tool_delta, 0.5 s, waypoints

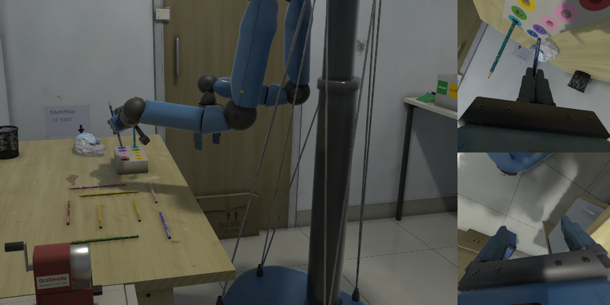R -71 535 1923, 0 100 0, -60 0 -80, 94. L -366 439 1755, -41 45 79, -78 28 -56, 6. Base. Camera 576, 0 28 96, 100 -1 0

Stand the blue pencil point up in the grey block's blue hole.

R500500500 L489466553506518541494 B500500500
